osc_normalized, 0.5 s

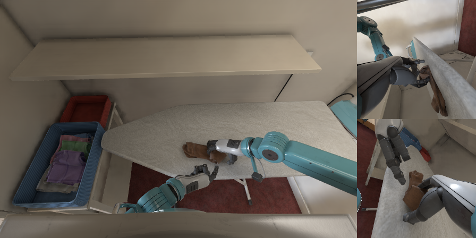R 347 -164 901, 4 5 -100, 52 85 6, 69, tips 15 5 124, 21 88 125, 4 89 125. L 304 -75 938, 85 -18 -50, 11 98 -15, 0, tips 32 -78 94, 29 -110 121, 5 -40 64. Base. Head 0 54. Camera 101 0 1503, 58 0 -81, 0 -100 0

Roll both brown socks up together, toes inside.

[-0.008, -0.014, -0.006, 0.029, -0.014, -0.002, 0.08, 0.000, 0.098, 0.000, 0.000, -0.081, 0.000, 0.001, -0.069, 0.001, 0.000, 0.000, 0.000, 0.000, 0.000, 0.000, 1.00, 0.000, 0.000, 0.000, 0.000, 0.000, 0.000, 0.000, 0.000, 0.000, 0.000, 0.000, 0.000, 0.000, 0.000]
